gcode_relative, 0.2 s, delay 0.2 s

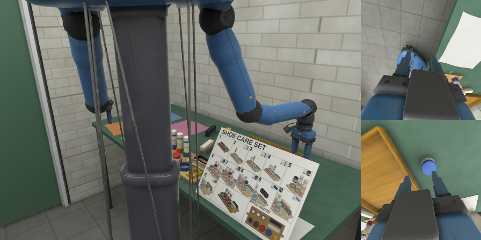R 286 -635 107, 1 1 -100, -90 -44 -1, 57. L 564 346 182, 0 0 -100, 62 -78 0, 51. Base. Camera -823 -110 680, 94 2 -33, 1 -100 -3

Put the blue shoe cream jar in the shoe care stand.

T1 G91 G1 X-8.2 Y-3.7 Z-5.1 A0.0 B0.0 C-0.5 S72.9
